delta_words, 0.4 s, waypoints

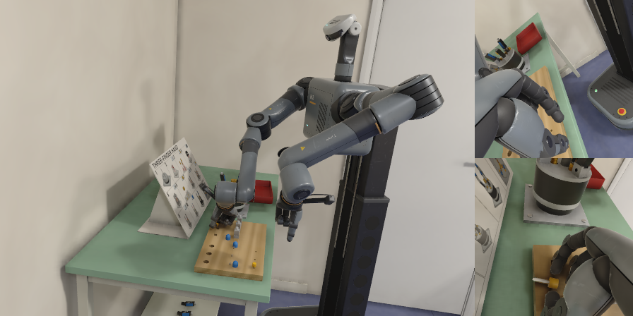R -25 656 1294, -35 93 12, 54 10 84, 11, tips 17 27 107, 26 66 109, 6 44 75, -13 40 67. L 191 507 984, 1 100 0, 1 0 -100, 6, tips 17 -30 124, 25 -62 125, 6 -44 75, -13 -40 67. Base. Camera 679, 2 29 96, 100 -8 0

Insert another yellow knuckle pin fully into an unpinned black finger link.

R right 1 down 3 away 1 tipaway 0 open 1t500500500i500500500m500500500r500500500 L close 1t499500500i500500500m500500500r500500499 B500500500
